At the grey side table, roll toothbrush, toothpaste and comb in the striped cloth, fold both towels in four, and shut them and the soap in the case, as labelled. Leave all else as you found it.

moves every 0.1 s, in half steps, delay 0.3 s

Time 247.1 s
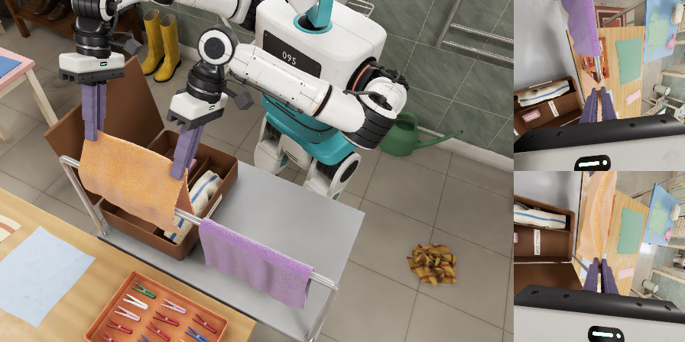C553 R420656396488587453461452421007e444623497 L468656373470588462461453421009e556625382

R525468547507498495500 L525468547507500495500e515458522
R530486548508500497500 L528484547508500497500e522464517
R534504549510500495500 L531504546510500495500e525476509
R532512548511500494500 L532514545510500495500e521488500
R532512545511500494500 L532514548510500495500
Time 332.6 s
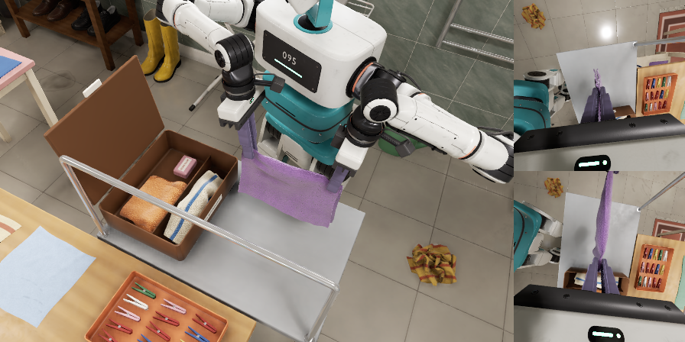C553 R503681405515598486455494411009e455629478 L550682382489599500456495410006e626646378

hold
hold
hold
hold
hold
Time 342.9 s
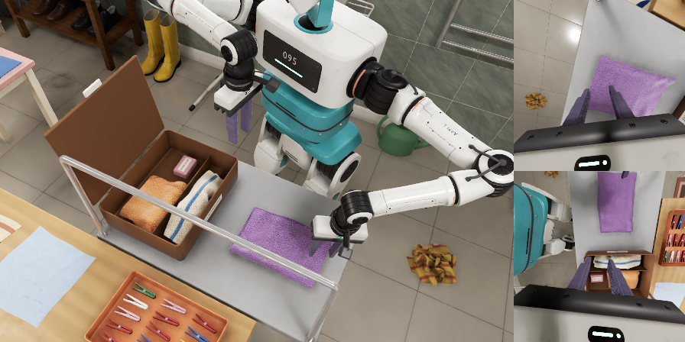C553 R493691433500600499440500420041e444626493 L554749374487599506401487507047e634663381

R465524593503512500500e465514587 L505510507495534503500
R467524585503510500500e472518582 L503510505495532503500
R480516552503506500500 L503506503499520501500
R492504517
R500500500
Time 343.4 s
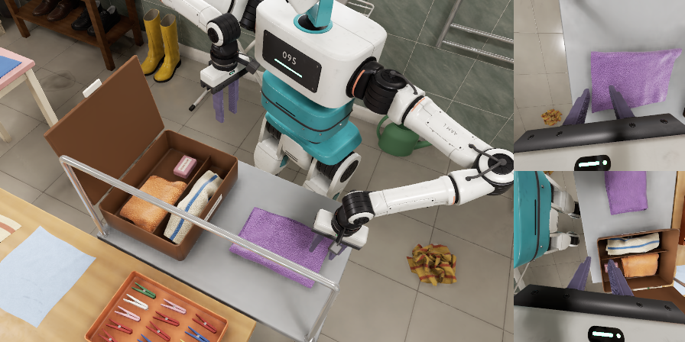C553 R484698458500600499431499427041e434629517 L555752376486599506409485539047e635663382

hold
hold
hold
L496528499
L494552497
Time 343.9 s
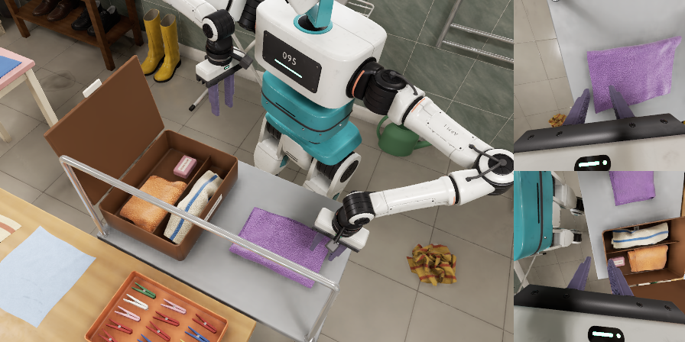C553 R482699462500600500430500428041e433629519 L555752376486599507411485544047e635663382

L497546497
L499524499
L500514500
L500514500
L500510500
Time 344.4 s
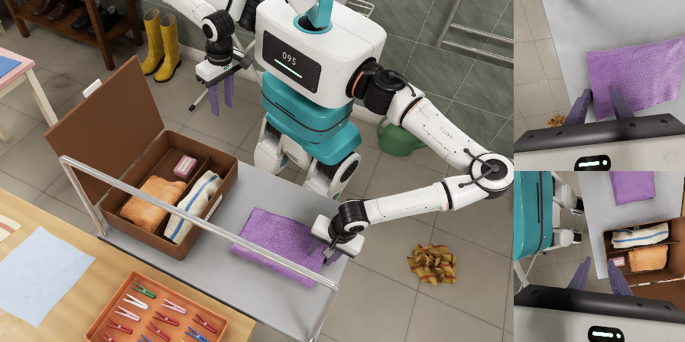C553 R482699462500600500430500428041e433629519 L554761376486599507411485544047e632664379

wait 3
L500502500
hold
L500504500
hold
hold
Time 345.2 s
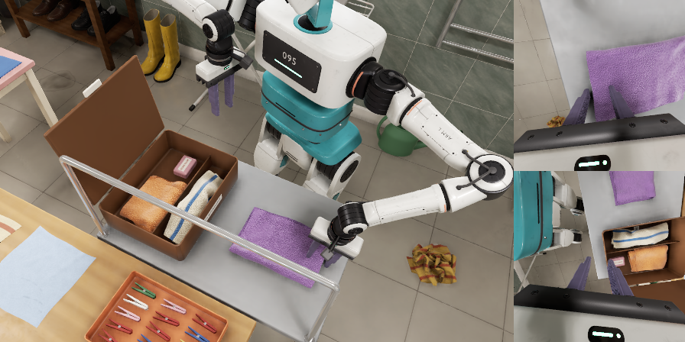C553 R483699462500600500430500428041e433629519 L554763376486599507411485544047e631665379

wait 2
L499504501500500500495
L497504500
L496504502501500501489
L495504503
L492504503500500503483
L496502502
L496502502500500500491
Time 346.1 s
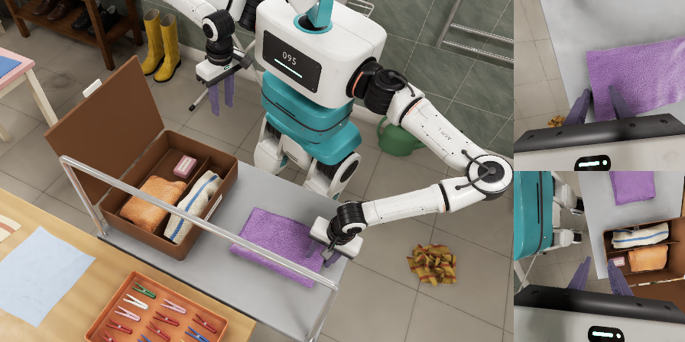C553 R483699462500600500430500428041e433629519 L554763376487599507411485543041e631665379

L496504502
L496504502500500500496
hold
L499504501500500500493
L497506503
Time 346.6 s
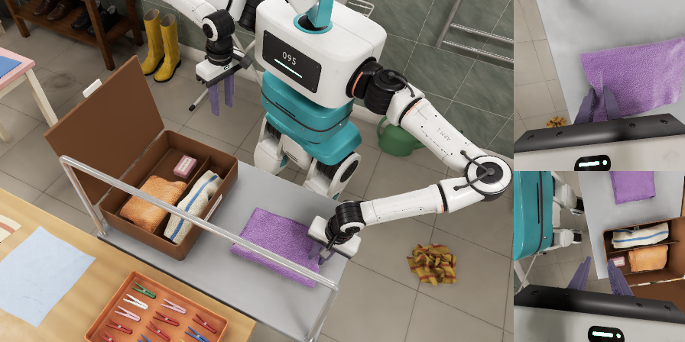C553 R482699462500600500430500428041e433629519 L552763376486599507411484543018e630665378

L497506503500500497495
L497506503
L497506503501500499495
L497504503500500500495
hold
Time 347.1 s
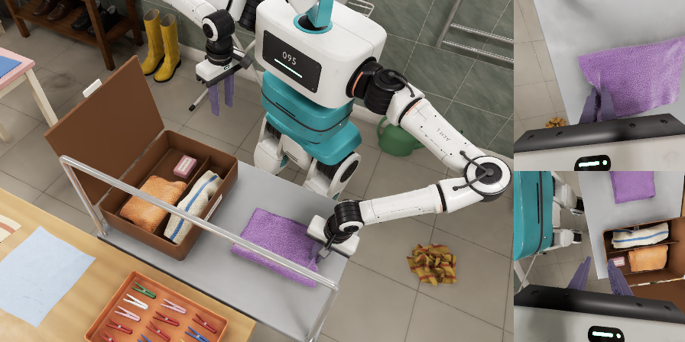C553 R483699462500600500430500428041e433629519 L552763377486599507411485543009e629665377

L499506501
hold
hold
hold
hold
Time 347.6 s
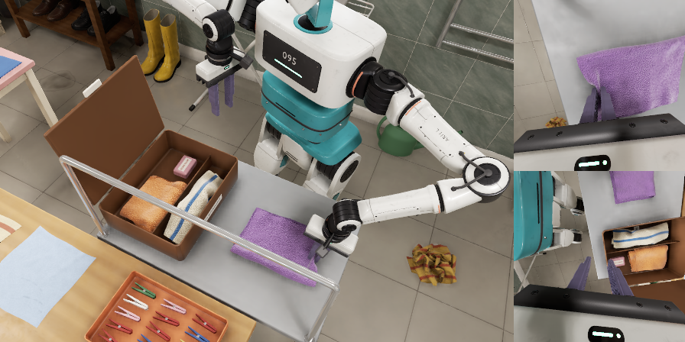C553 R483699462500600500430500428041e433629519 L551763377486599506411485544008e629665377

L500490503
L497472506503502500500
L492466506501502499500
L488464505
L486466506500500497500
L485466508500500497500
L481466510498500496500
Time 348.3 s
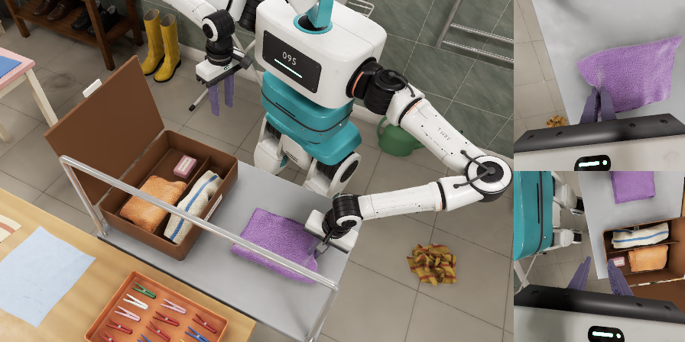C553 R482699462500600500430500428041e433629519 L549756378486599507412485544008e629664378

L477468511498500496500
L474468511498500496500
L477470511498500496500
L486482506
hold
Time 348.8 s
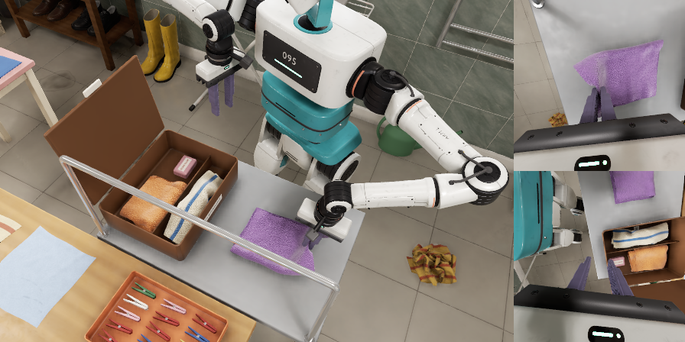C553 R482699462500600500430500428041e433629519 L544747381490599506411488544008e624662374

L500500500
hold
hold
hold
hold
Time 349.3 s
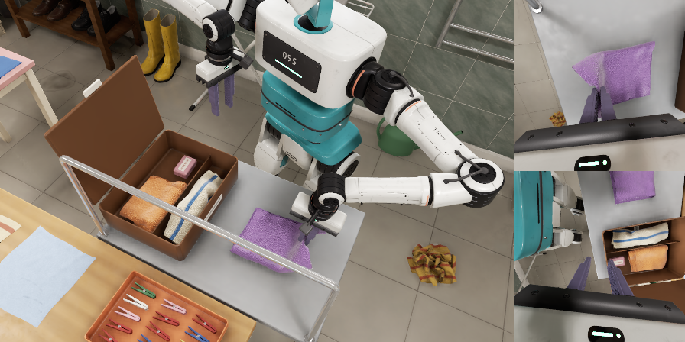C553 R483699462500600500430500428041e433629519 L542745382491599505411489544008e622662373

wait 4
L486494506495500493500
L471488514492500488500
L463486518492500485500e418482469
L464488516492500485500
L463492518492500485500
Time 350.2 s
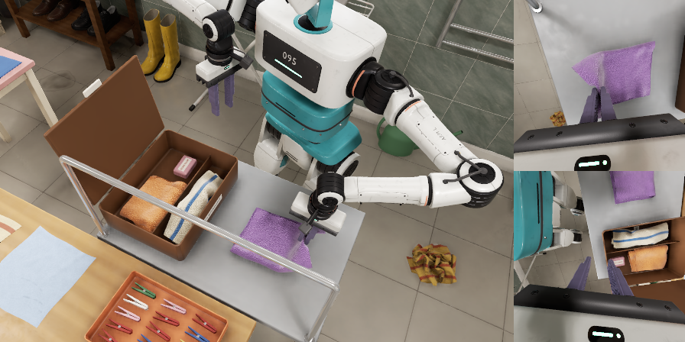C553 R483699462500600500430500428041e433629519 L540744383494600504411493544008e615661370

L461498519493500483500
L461500519493500483500
L461502519491500484500
L464508519491500484500
L466514517492500485500
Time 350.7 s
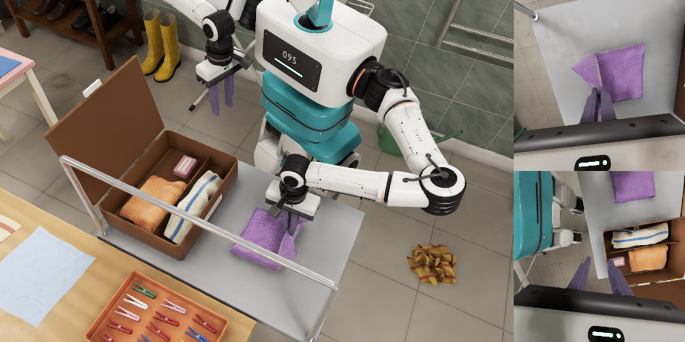C553 R483699462500600500430500428041e433629519 L530742388509600497411509544008e591658365

L464516516492500485500
L464516516491500484500e409502521
L470520516492500482500
L474522514493500483500
L475524513492500485500
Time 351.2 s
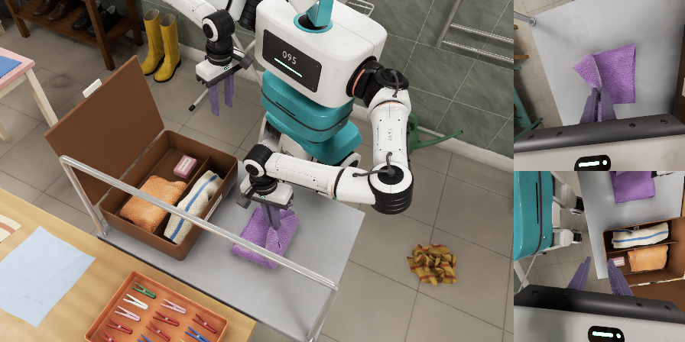C553 R483699462500600500430500428041e433629519 L520745393524597489413526543008e566659368

L474526511491500484500
L472534513489500479500
L475536513489502479500
L485524508492502488500
L495508503
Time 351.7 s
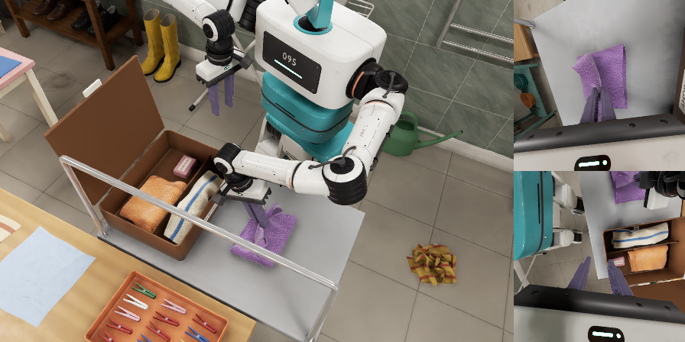C553 R483699462500600500430500428041e433630519 L512751396539590482419543540007e545665377

L500500500500500500500
L501500499
hold
hold
hold
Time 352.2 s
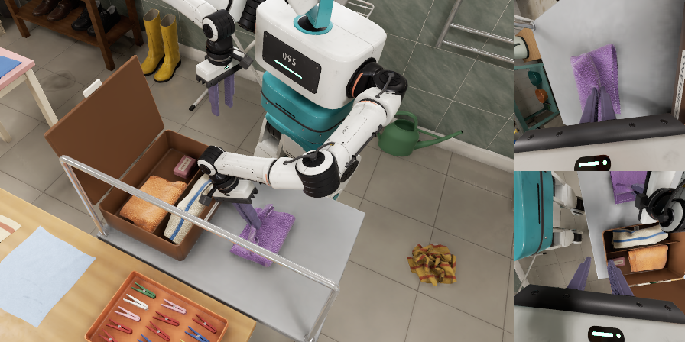C553 R483699462500600500430500428041e433630519 L510756398546586478423551538007e540668381

L497502500500500500505
L495504503500500503509
L493504505502500504500
L495502503502500504512
L493504502502500504500
L492504503503500505500
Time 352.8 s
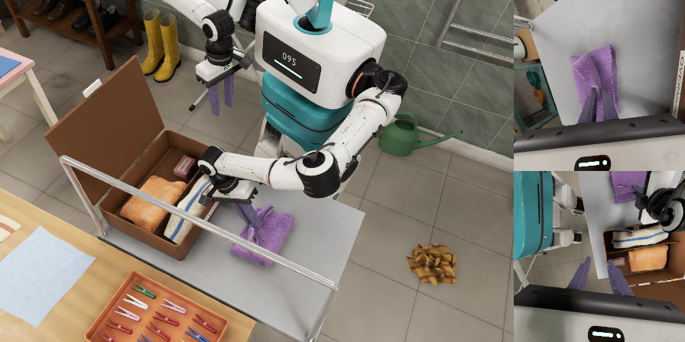C553 R482699462500600500430500428041e433630519 L509756398544587478422549539016e540668381

L489502506505500507500
L485502508506500511500
L483502507506500514500
L483500507508500515500
L484500509508500515500
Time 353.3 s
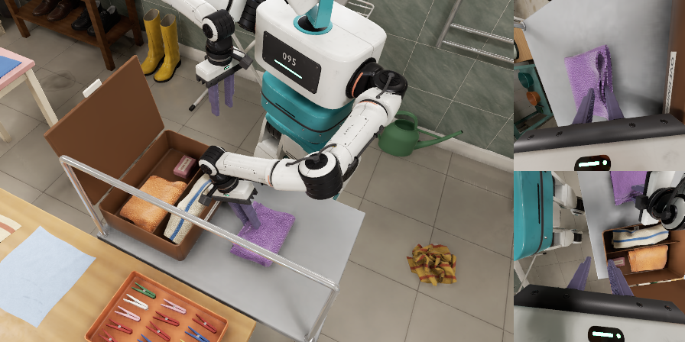C553 R482699462500600500430500428041e433630519 L506757400539590482419543540025e542668380

L482500508508500515500
L482500508506500514500
L484498509506500514506
L489484506506500514500
L496466502506500514510
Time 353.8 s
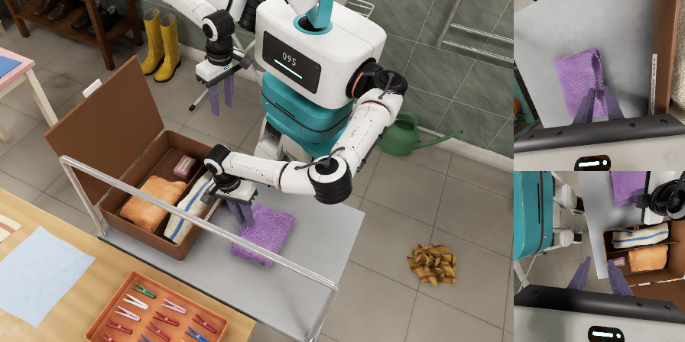C553 R483699462500600500430500428041e433630519 L501757402526596488414528543025e547667377

L497458500506500514500
L499462501506500511500
L499478501
L500492500501500501500
L500500500
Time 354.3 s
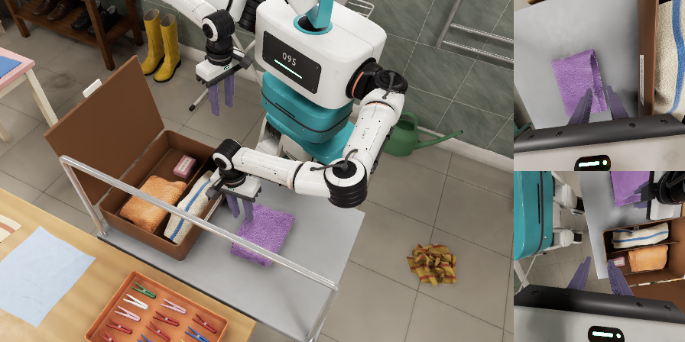C553 R483699462500600500430500428041e433630519 L500749403513599494411515544035e554663372

hold
hold
hold
L526496486505500510507
L549492472510500519514
L562490467511498523500
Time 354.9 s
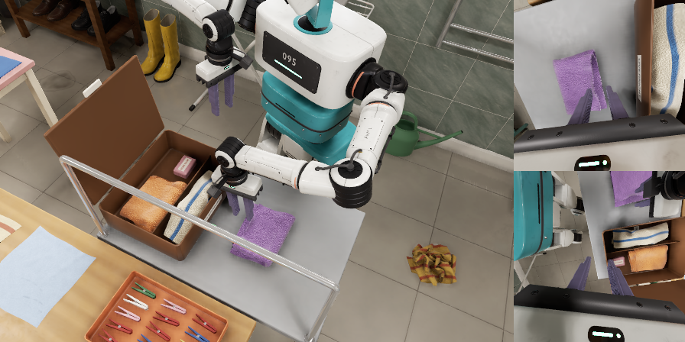C553 R482699462500600500430500428041e433630519 L500748403513599494411514544035e555663372

L561492468510498522516
L558506471508500521500e623504492
L555518474510500519500e616506502
L555526474511500518500
L551528473509500516500
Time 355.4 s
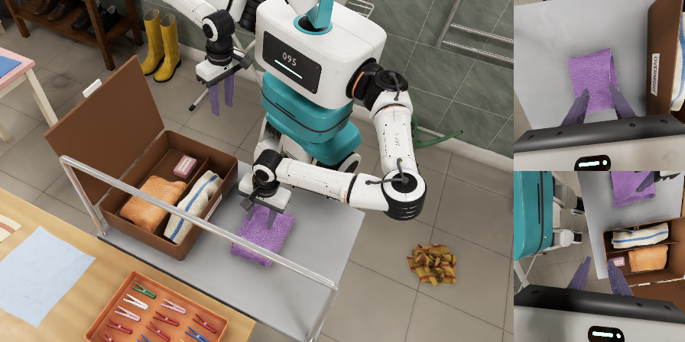C553 R482699462500600500430500428041e433630519 L514747395493600503411492544051e587663365

L536538481506500511500
L519546490503500505500
L505540497
L501526499
L500518500
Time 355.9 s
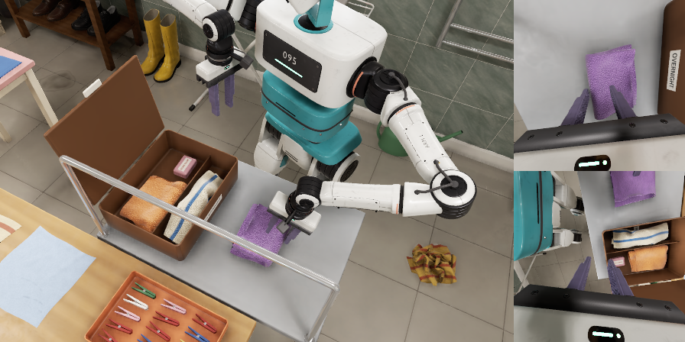C553 R483699462500600500430500428041e433629519 L525756389480597510413477543051e609667368

L500516500
L500510500
hold
hold
hold
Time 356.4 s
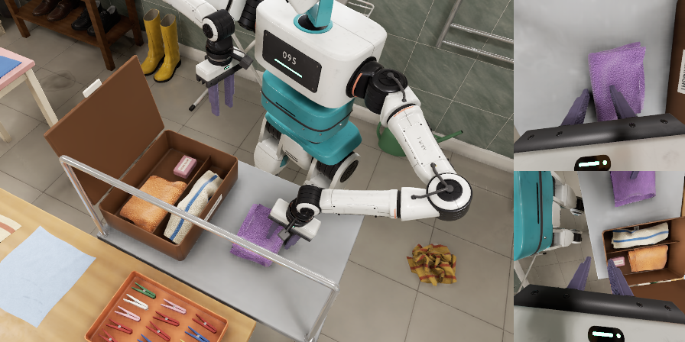C553 R482699462500600500430500428041e433629519 L526761389480597510413478543051e608669368

L500502500
hold
L499504501
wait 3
L500502500
hold
hold
L500502500500500500496
L497504500
L496504502500500503490
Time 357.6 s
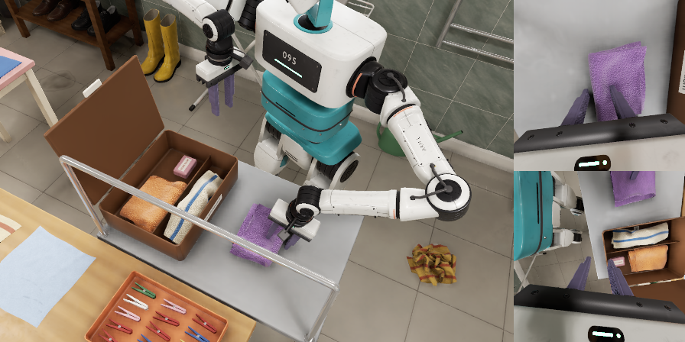C553 R483699462500600500430500428041e433629519 L525762389480597510413477543051e608669368

L495504503
L496502502501500501492
L496502502
L499504501500500500495
L496504502500500503500
L496504502501500501493
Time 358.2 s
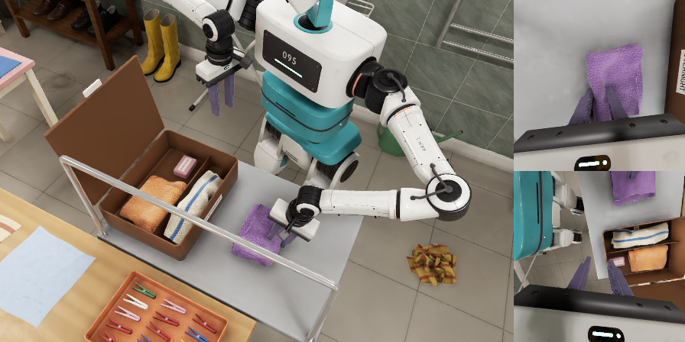C553 R483699462500600500430500428041e433629519 L524762390478597511413475543033e608669368

L496504502
L499504501500500500493
L496504502500500503500
L499506501501500501492
L499504501
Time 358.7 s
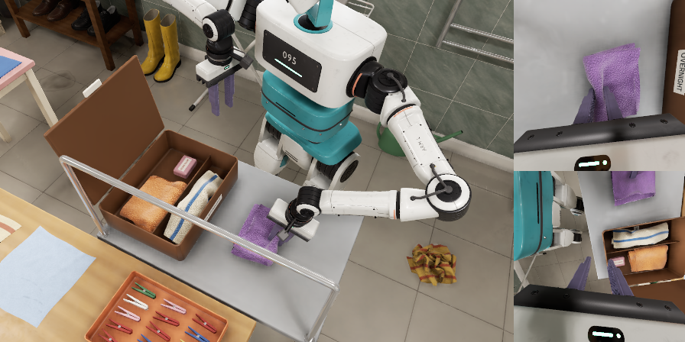C553 R483699462500600500430500428041e433629519 L523762390476596512413474543018e608669368

L499506501500500500500
L496506502
L496506502501502501493
L496504502
L497504503500500503494
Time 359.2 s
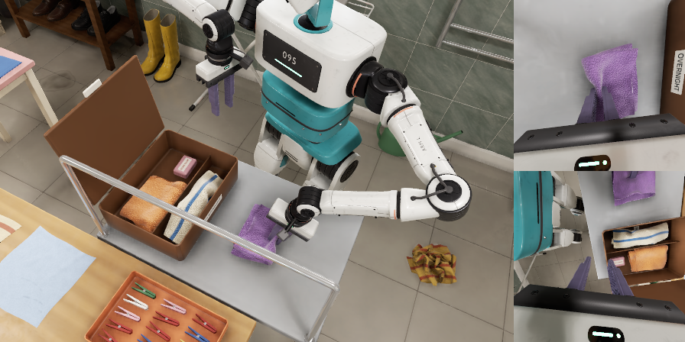C553 R483699462500600500430500428041e433629519 L523762391475596512414472542014e608669368

L497504503499500501494
L499506501500500500494
hold
L499504501
hold
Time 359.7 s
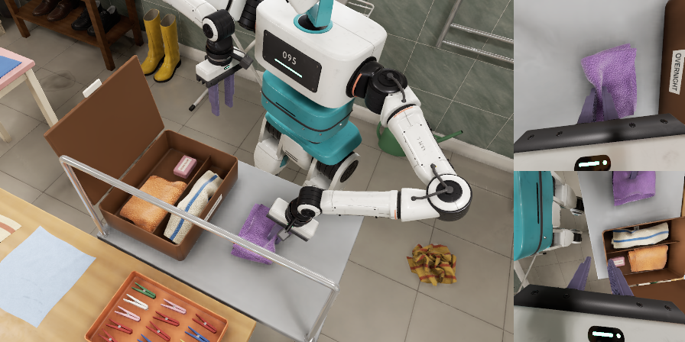C553 R483699462500600500430500428041e433629519 L522762391474596512414471542013e608670368

hold
L496492502
L495480503
L495474503
L493470502500502500500
L488460505500502497500
